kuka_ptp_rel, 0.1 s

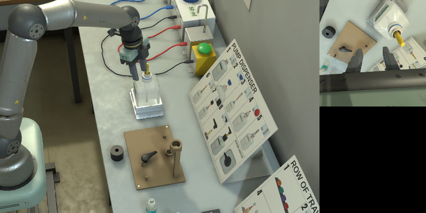R joints -38 20 -10 100 -9 56 77, 501 216 231, 14 -13 -98, 69 72 0, 42. Torso joints 505. Base. Camera 261 -1044 1529, 16 64 -75, 98 -21 3

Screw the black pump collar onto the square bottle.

PTP_REL {A1 2.13, A2 -1.18, A3 0.77, A4 4.07, A5 0.94, A6 -3.44, A7 -5.73}
GRIP(46.6)
